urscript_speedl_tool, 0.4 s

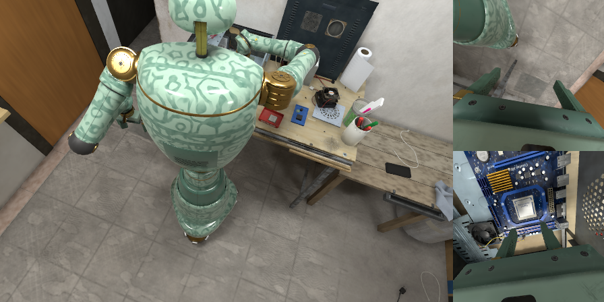R 140 950 974, 0 100 -1, 94 0 -33, 48. L -386 1100 728, 1 100 -1, -99 1 15, 110. Base. Camera 1934, 7 87 48, 100 -8 0

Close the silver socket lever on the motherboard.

speedl(in_tool([0.095, 0.000, 0.070, 0.00, 0.00, 0.00]), a=5) # right
rq_move(144) # right
speedl(in_tool([0.000, 0.000, 0.000, 0.00, 0.00, 0.00]), a=5) # left
rq_move(0) # left
set_base([0.000, 0.000, 0.000])
